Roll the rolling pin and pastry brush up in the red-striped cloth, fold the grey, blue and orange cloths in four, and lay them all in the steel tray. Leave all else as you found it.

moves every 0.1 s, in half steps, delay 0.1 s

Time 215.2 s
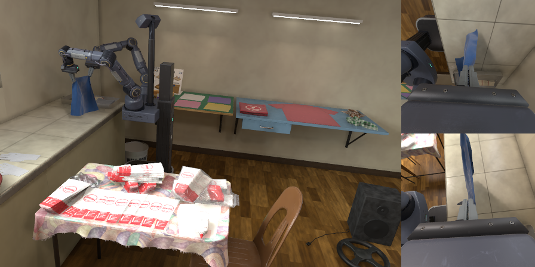C521 R287630861491579439401500515001e354569943 L278631804505594534401500515002e352579770

hold
hold
hold
hold
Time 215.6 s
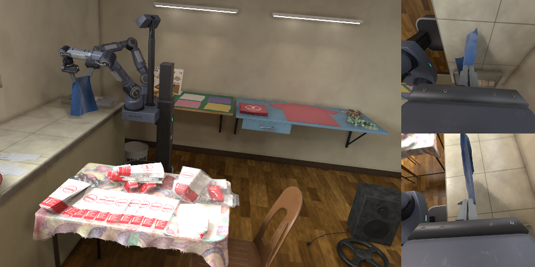C521 R287630861491579439401500515001e354569943 L278631804505594534401500515002e352579770

R503498500504490508500
R503498500510476517500
R504500498513470520500
R504500498513472520500
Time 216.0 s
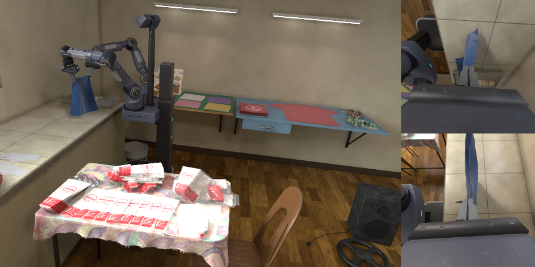C521 R287631860492582443400490501001e353569942 L278631804505594534401500515002e352579770

R504498498511472518500
R503498500511472518500
R502500501513470520500
R503500500514470518500
